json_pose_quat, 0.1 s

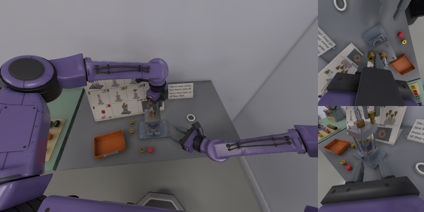R 431 -35 98, 51 74 -45, 83 -56 1, 44. L 522 55 179, 0 0 -100, -86 52 0, 22. Base. Head 6 51. Camera 126 8 681, 62 6 -78, 10 -99 0
{"right": {"position": [0.431, -0.035, 0.098], "rotation": [0.241, -0.752, -0.400, -0.465], "gripper": 0.044}, "left": {"position": [0.522, 0.055, 0.179], "rotation": [0.000, -0.492, 0.870, 0.000], "gripper": 0.022}, "base": [0.000, 0.000, 0.000], "head": [0.102, 0.899]}

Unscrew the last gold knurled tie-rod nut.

{"right": {"position": [0.431, -0.035, 0.097]}, "left": {"position": [0.521, 0.054, 0.179], "rotation": [0.000, -0.729, 0.685, 0.000], "gripper": 0.000}}
